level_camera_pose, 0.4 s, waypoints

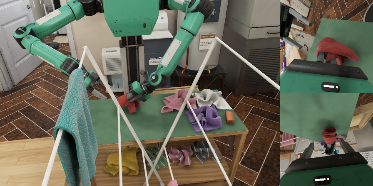R -187 574 945, 76 64 -9, 12 -1 99, 90. L -97 627 945, -80 60 9, 59 75 30, 13. Base. Camera 1531, -2 53 85, 100 4 0
R453643486576564491512499599090 L476657486420560509559575530013 B500500500

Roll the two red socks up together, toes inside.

L476660491420560509559575530013
